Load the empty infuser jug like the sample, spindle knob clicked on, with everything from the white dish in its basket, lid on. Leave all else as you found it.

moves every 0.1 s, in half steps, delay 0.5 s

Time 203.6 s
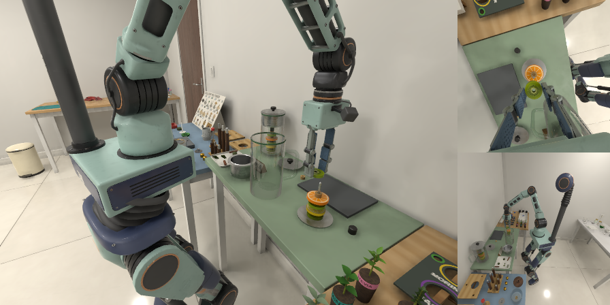C524 R557569375500600500410500456041e496447339

R501514497
R500526500
R501536502
R500534500
R500526500
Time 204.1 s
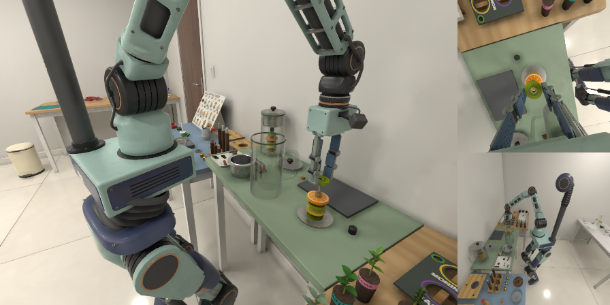C524 R558571369500600500410500456041e496449336

R498514501
R500508500500500500511
hold
hold
hold
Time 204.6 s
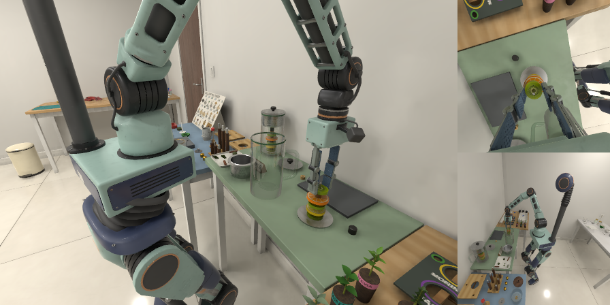C524 R558579369500600500410500456041e500452336

hold
hold
R500472500
R500444504
R500422518e469468509
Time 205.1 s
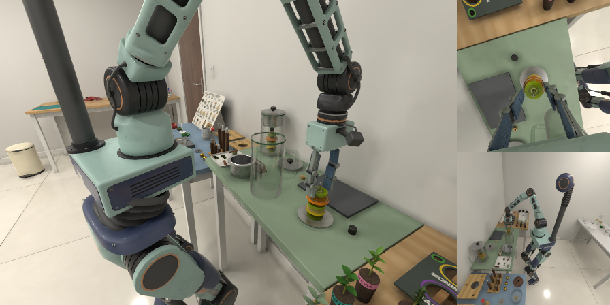C524 R558580369500600500410500456052e500453336

R506416538500498500478e473470518
R511430562e493478530
R513454583e515490537
R517474599e531502543
R516490602e537512546
R516498602e541516549
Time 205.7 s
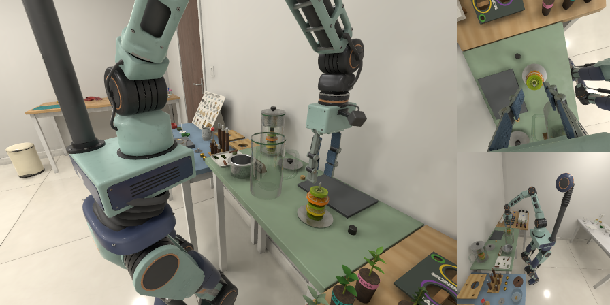C524 R559565373500600500410500456052e494446338

R516500602e542518550
R518508601e544524551
R516524597
R514550580
R510574558502502499500
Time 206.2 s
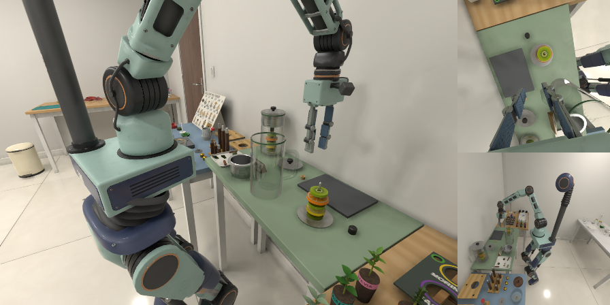C524 R563558397500600500411499455031e502447350

R507592530
R502600513
R501596502e533548508
R500584500e530546505
R500562500
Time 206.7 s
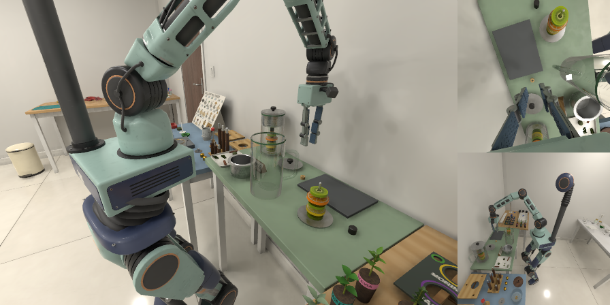C524 R567568420499600499410499456030e515456364

R500536500
R501514497
R500504500
R500500500
R500500500
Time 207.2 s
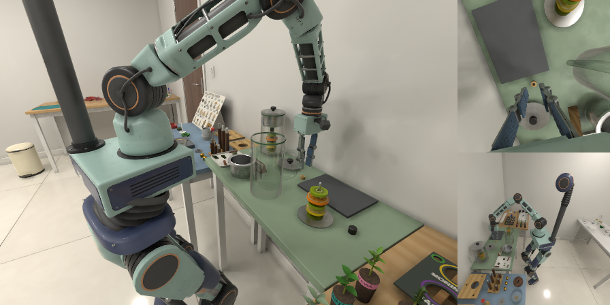C524 R567591422499600500410499456030e523468367

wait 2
R498520501
R498540501
R498542501
R500528500
R500516500
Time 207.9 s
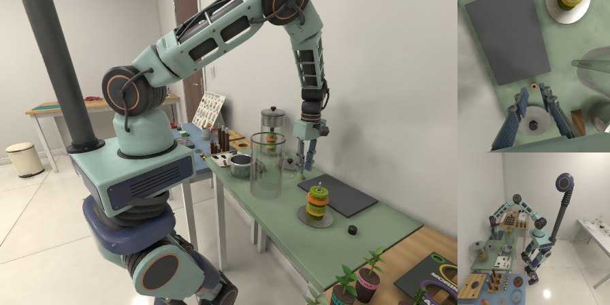C524 R567593422500600500410500456030e524469368

R500508500
hold
R500502500500500500482
hold
hold
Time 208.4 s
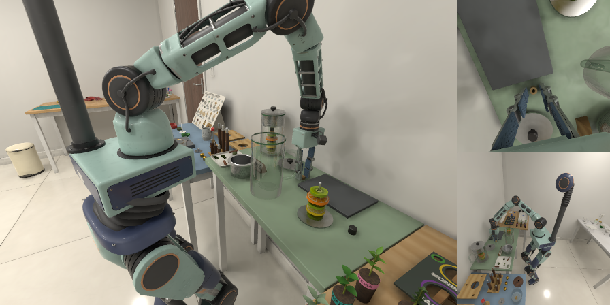C524 R567601422500600500410500456030e526474370

hold
hold
hold
R500470500
R500438500
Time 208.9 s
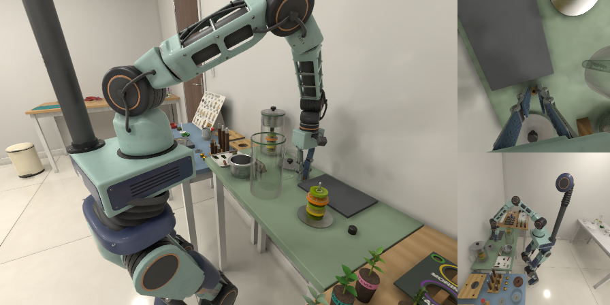C524 R567602422500600500410500456017e526474370

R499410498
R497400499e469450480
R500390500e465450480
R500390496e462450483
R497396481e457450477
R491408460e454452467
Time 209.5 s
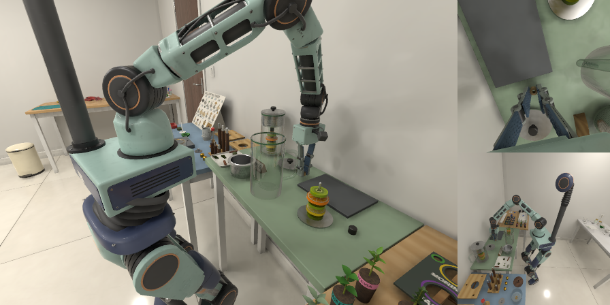C524 R567593422500600500410500456017e522467368

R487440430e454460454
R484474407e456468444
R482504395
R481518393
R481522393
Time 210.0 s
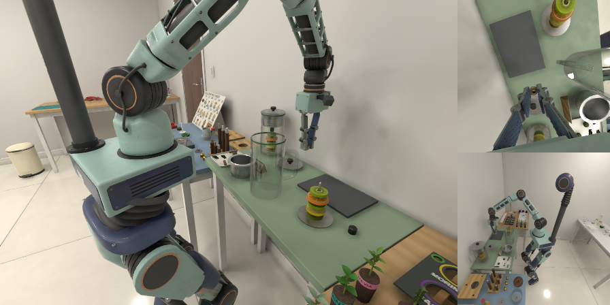C524 R567564419501600500410501456018e511453361

R482524395
R484526403
R484528412e478502457
R489526438e488506468
R494522467e496506484
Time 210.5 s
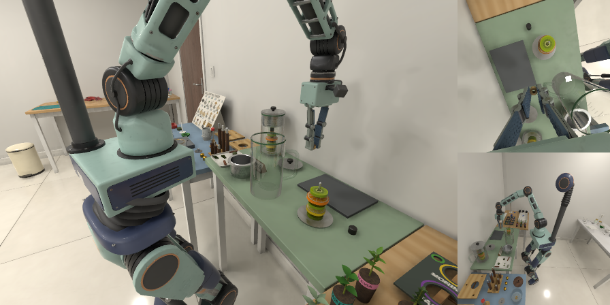C524 R562561394500600501410500456017e500446347

R498512487497500499500e501504497
R500504496
hold
hold
hold
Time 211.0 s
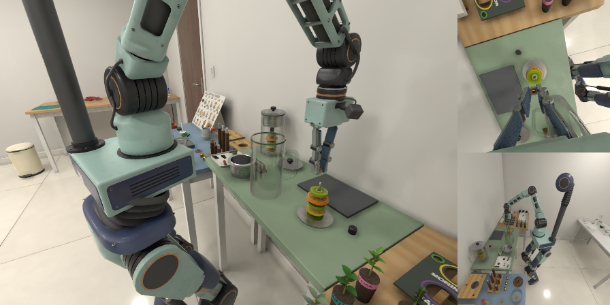C524 R558568372500600501410500456017e495447337

R503506492
R505512484
R504516487
R502516495
R500520500
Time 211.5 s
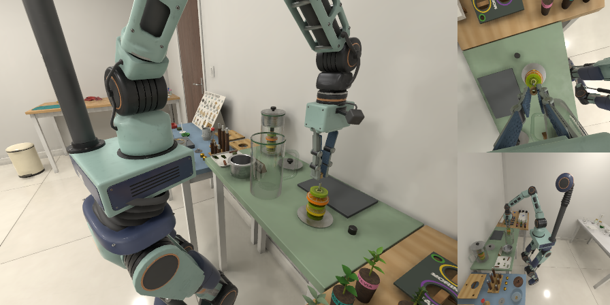C524 R558569371500600500410500456017e495447337

R501524502
R500526500
R500524500
R500516500
R500506500500500500511
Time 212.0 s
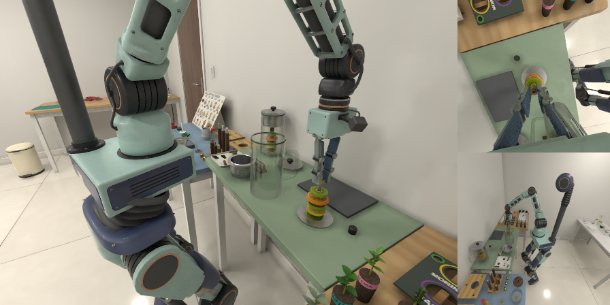C524 R558573369500600500410500456017e497449336

R500502500
hold
hold
hold
hold
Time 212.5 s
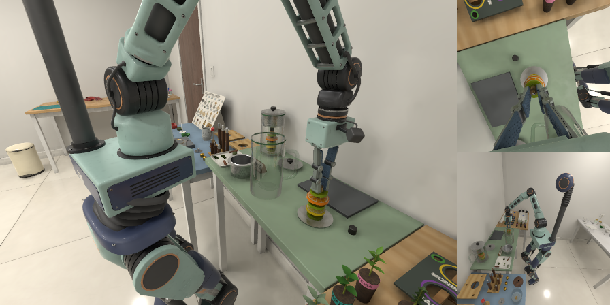C524 R558578369500600500410500456017e499452336

R510474493
R522452482500500500504
R546458458
R566484441
R573524440e536556470
R560558451
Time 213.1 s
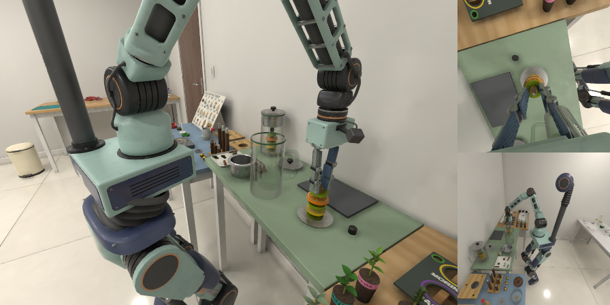C524 R559576368500600500410500456028e499451336

R539582466
R520586483
R507568496
R501542502
R498520501
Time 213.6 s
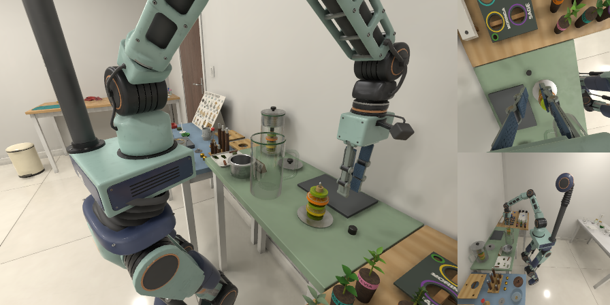C524 R574576355499600501410500456032e504461330

hold
R500500500
hold
hold
R500516500
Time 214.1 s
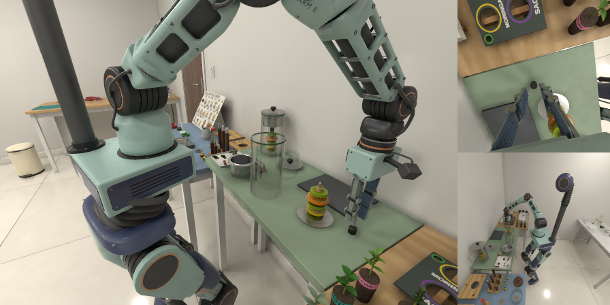C524 R577592353500600500410500456032e510470329

R500532500
R501540502
R500534500
R498526501
R500518500
R500512500
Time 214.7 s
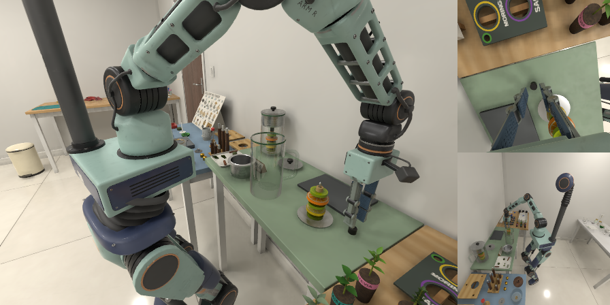C524 R577595353500600500410500456032e511471329

hold
hold
R500502500500500500476
Re499504494
hold
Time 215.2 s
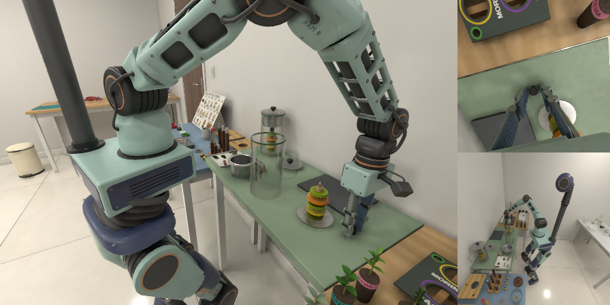C524 R577601353500600500410500456032e514475329

hold
hold
hold
hold
hold
R500476500
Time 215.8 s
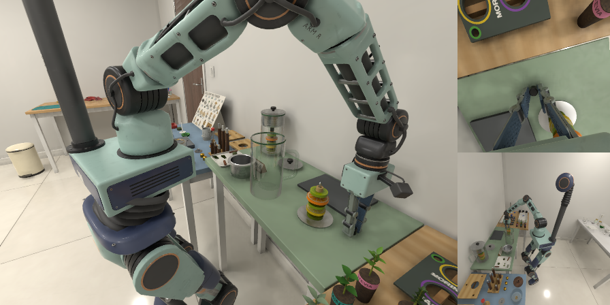C524 R577602353500600500410500456019e514475329

R498448501
R497420504
R492408506
R480408517
R466416531e458442510
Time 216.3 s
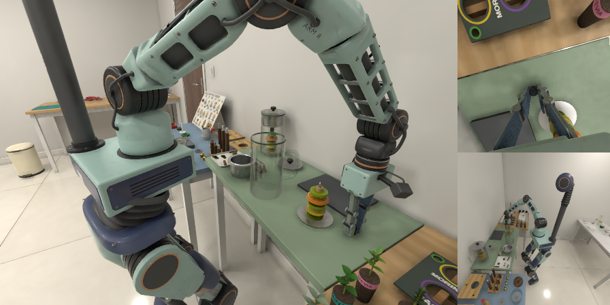C524 R577601353500600500410500456018e513474329

R453432544e458446515
R442446554e461446520
R441464555
R445478551
R462494535
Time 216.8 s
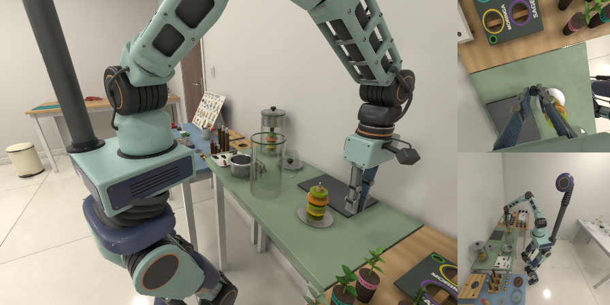C524 R574579356501600500410501456018e503459331

R480504522
R491506509
R499502503
hold
hold
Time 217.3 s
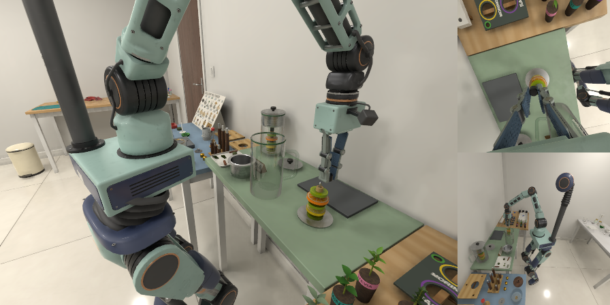C524 R559568369501600500410500456018e495447337

hold
R503508492
R503514485
R503518487
R502516495
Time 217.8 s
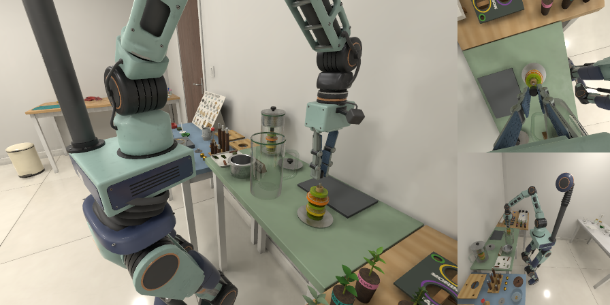C524 R558569371500600500410500456018e495447337

R500516500
R500516500
R500514500
R500514500
R500516500
R500518500
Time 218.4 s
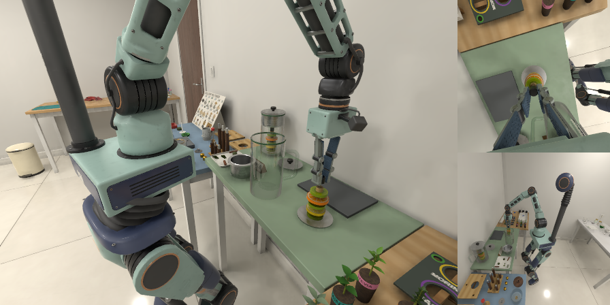C524 R558572369500600500410500456018e497449336

hold
hold
hold
R500508500
R500494500
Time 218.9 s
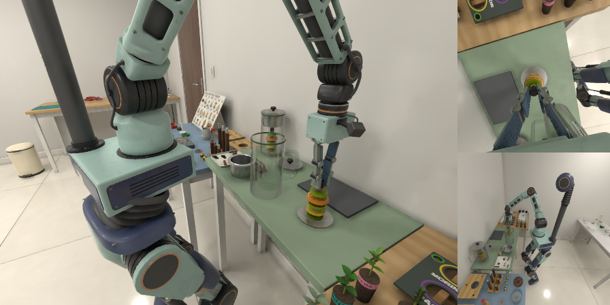C524 R558575369500600500410500456018e498450336

R500468500
R500438500e469476500
R498414501e459468503
R498400501e454464508
R500394500
R500394500
R498396501
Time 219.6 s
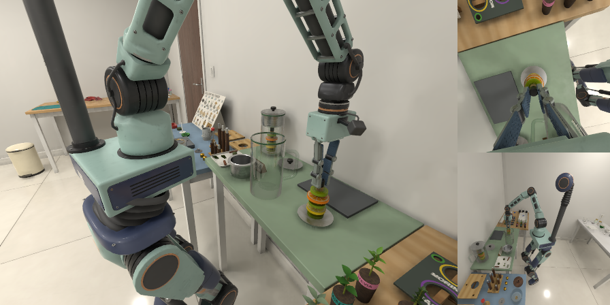C524 R558571369500600500410500456018e494447337

R498398501
R493398508
R481408521e464476525
R462438544
R444470565
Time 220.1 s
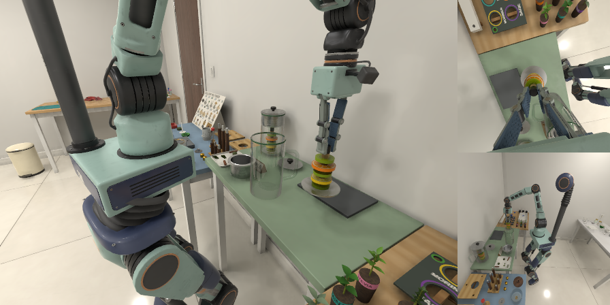C524 R558544369500600500410500456018e482437340

R433488579
R433496579
R433498579501498502500
R433498579e446480570
R438500572e459490539
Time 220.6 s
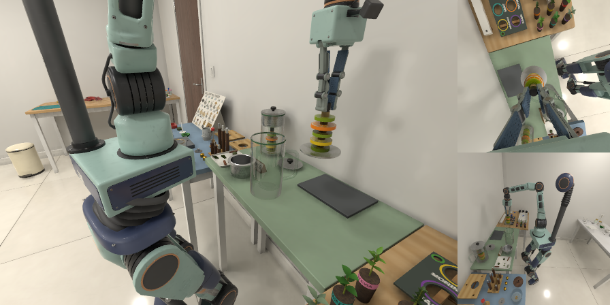C524 R552522376500600500410501456018e470429350

R444500565e479498498
R460496545e494502476
R474494529e499502480
R487498514
R496500505
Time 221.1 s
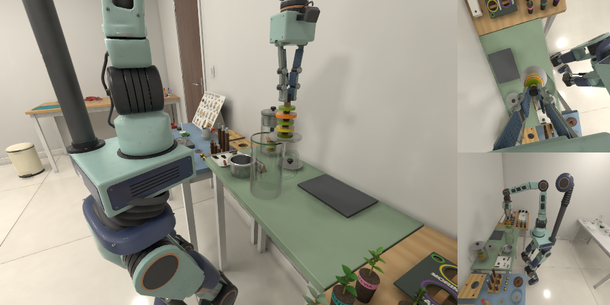C524 R535521397500600500411500455018e456423367

hold
hold
R500498500
hold
hold
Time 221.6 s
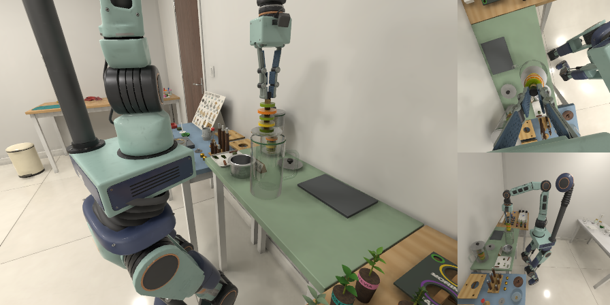C524 R527521406500600500410500455018e455424364

hold
R504506487
R509512473
R506516477
R503516489
R502524499
R500532500e497494542
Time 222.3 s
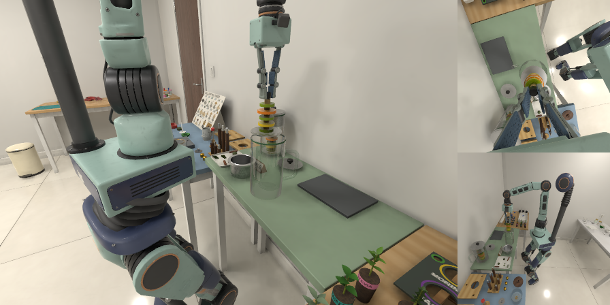C524 R527521405500600500411500455018e455424363

R501538502e494496557
R500540500e511500517
R503540501e532506470
R502542499e542508458
R503556501e547512465
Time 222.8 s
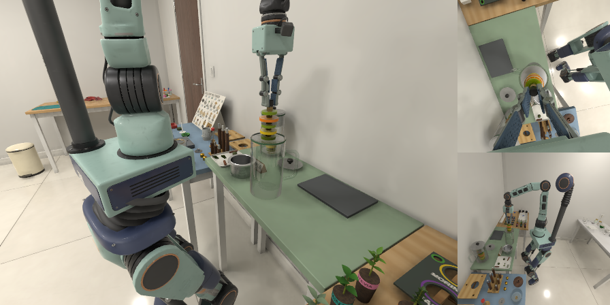C524 R528527402500600500410500455018e455423367

R501576502
R501596502
R501600502
R501594502
R500586500
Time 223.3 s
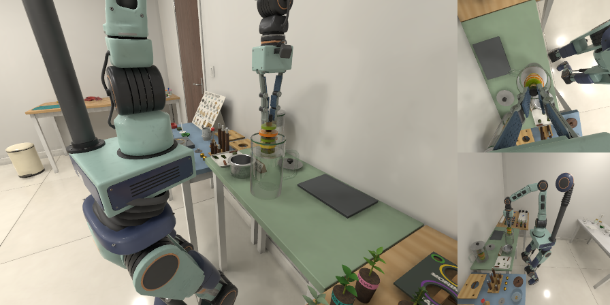C524 R528540402500600500410500455018e463425364

R500568500
R498542501
R500520500
R500508500
R500504500500500500514
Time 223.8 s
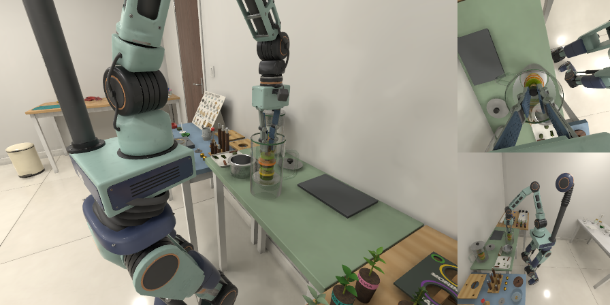C524 R528566402499600500411499455018e485433358

hold
hold
hold
hold
hold
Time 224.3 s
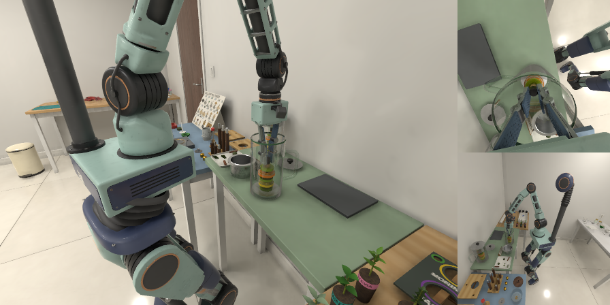C524 R528573402500600500411500455019e490436359

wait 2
R500470500
R500438500e450474490
R499410498e429466494
R498396501e415462505
R492394511e411464523
R482406525500502500496e415470539
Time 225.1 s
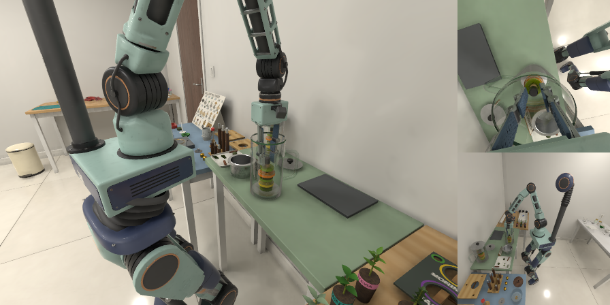C524 R528572402500600500411500455032e488435359

R461450551501506502500
R446500575499510503500
R445536585499510503500
R446552582501510502500
R446558579503510501500
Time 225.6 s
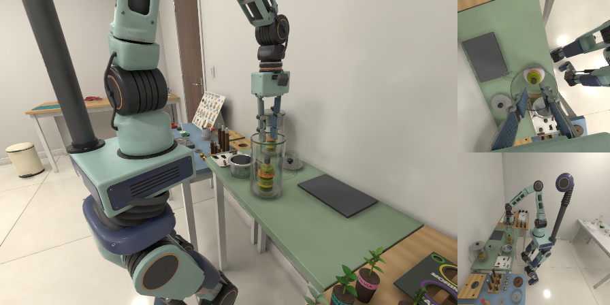C524 R527547404501600500410501456032e466426363

R445558580502510499500
R445556580502510499500
R445556580503510501500
R446556579503510501500
R447558577503510501500
